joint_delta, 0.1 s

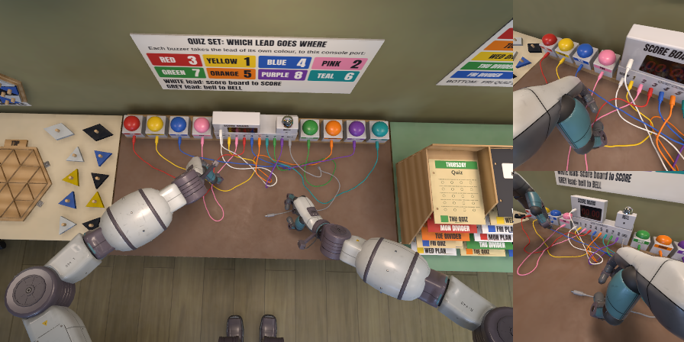R joints 108 55 -117 115 37 -30 92, 655 -125 68, -7 41 -91, 99 13 -2, 10, tips 24 36 133, 26 80 135, 9 54 93. L joints 99 44 -94 95 60 -66 114, 795 150 96, -1 -48 -88, -65 -66 37, 10, tips 24 -36 133, 26 -80 135, 9 -55 93. Torso joints 492. Base. Camera 558 -4 1236, 22 0 -98, 2 -100 1

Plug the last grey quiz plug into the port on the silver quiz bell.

R493504482499487543473501t500499500i500500500m500500500 L500500500500500500500501t500501500i500500501m500500500 B500500500
